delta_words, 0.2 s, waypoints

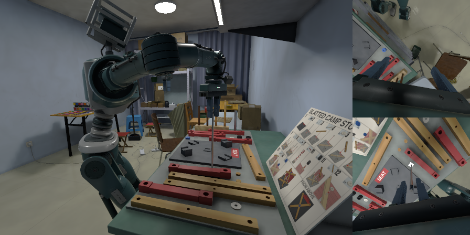R 145 124 674, 0 100 0, -80 0 -60, 26. L -71 38 1248, 0 100 0, -29 0 96, 110. Base. Camera 375, -1 19 98, 100 3 0

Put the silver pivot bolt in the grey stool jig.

R down 18 near 1 L right 0 B500500500
